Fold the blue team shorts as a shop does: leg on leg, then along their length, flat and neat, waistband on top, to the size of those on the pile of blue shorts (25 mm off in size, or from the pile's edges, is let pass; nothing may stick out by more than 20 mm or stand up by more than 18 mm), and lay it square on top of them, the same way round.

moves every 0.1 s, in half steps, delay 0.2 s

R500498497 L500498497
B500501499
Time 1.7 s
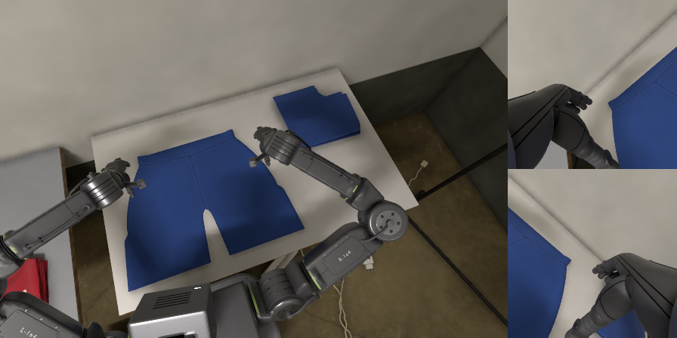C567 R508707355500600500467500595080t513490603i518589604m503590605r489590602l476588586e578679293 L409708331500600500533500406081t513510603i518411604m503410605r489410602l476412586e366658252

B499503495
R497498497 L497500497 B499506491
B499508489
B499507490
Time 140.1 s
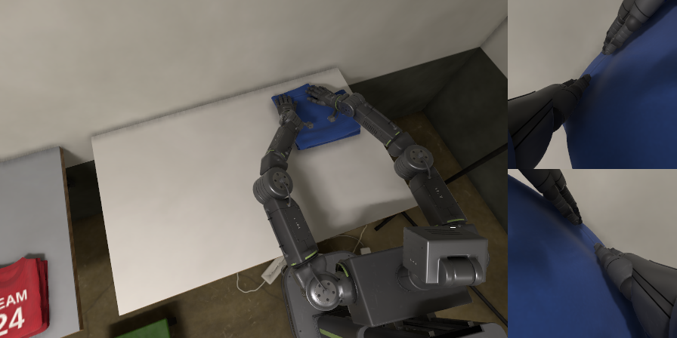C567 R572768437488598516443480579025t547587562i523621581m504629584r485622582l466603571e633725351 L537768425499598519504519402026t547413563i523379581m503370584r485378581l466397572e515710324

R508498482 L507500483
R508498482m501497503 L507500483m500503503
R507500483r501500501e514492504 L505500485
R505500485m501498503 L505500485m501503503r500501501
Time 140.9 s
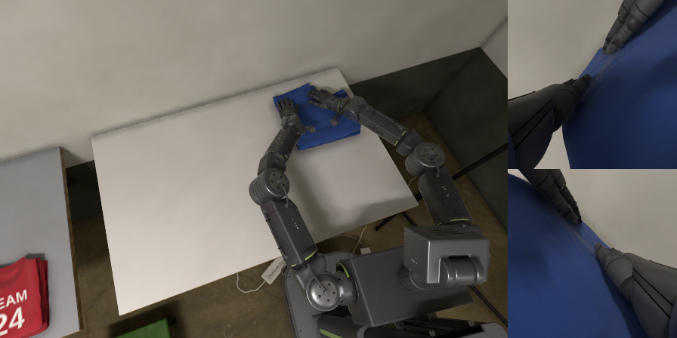C567 R573769433488598516443480579025t547587562i523621581m504630585r485622582l466603571e643723352 L539768421499598519504519402026t547413563i523379581m504370585r485378582l466397572e512708322

Lm501504504
Rm500497503r500500499
Rm500499501r500499500
R500500497r500500499
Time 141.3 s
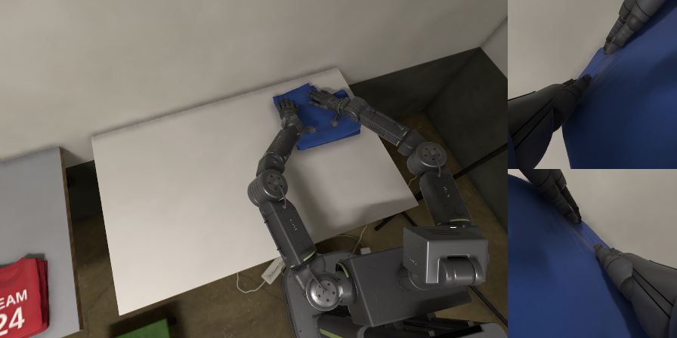C567 R574768432488598516443480579025t547587562i523621581m504629586r486621583l466603571e643722352 L539768421499598519504519402025t547413563i522380582m504371585r485378582l466397572e511708322

R500502500m500499501r500500499 L500502500m500503504
R500502503r499503494 L500502503i500499500r500501501
R497502506m500499500r499500497 L498502507
R497502508m500500499r499501496 L497502511
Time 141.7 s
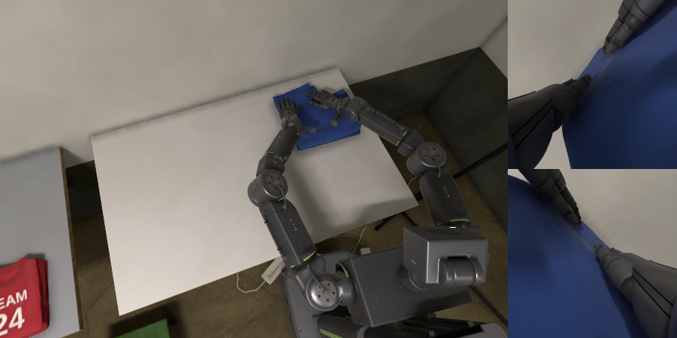C567 R574768433488598516442480579025t547587562i523621581m504628587r486619585l466603571e643723352 L539768421499598519504519402025t547413563i522380582m504371585r485378582l466397572e512708322

R495502512m499500498r500502495 L495502512r500500501
R495502512m499501497r500502499 L495502512i500499499
R497502511m499502496 L495502510
R497502508m499503494 L495500510r499500500
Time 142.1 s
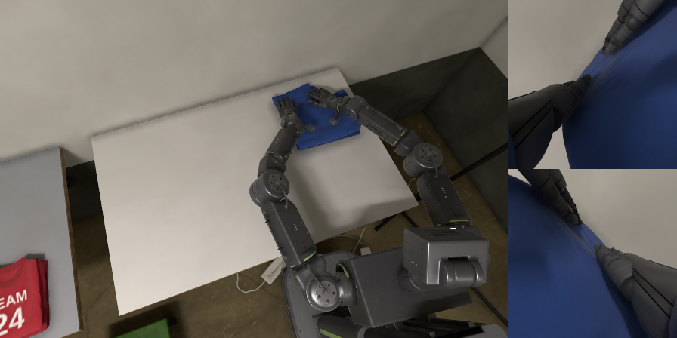C567 R573768434488598516442480579024t547587562i523621581m504627588r485620581l466603571e639723352 L538768422499598520504520402025t547413563i523379581m504371586r485379582l466397572e513709323

R498502507499500499500m499504493 L497500508
Rm499504492 L498500507m499503502
Rm499505491 Lr501500500
Rm499503492 Lm499502502r501500500
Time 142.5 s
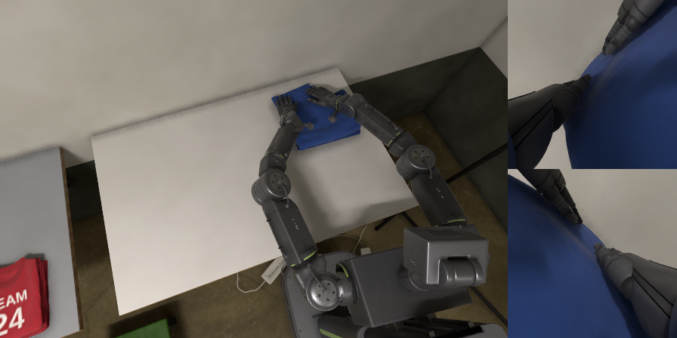C567 R572768437488598516442480579025t547587562i523621581m504630585r485622582l466603571e634724351 L537768425499598520504520402025t547413563i523378580m504372587r485378582l466397572e514711324

Rm500499501
Rm501497505 Lm499501502
Rm501497507
R502500496i499500500 L500502497
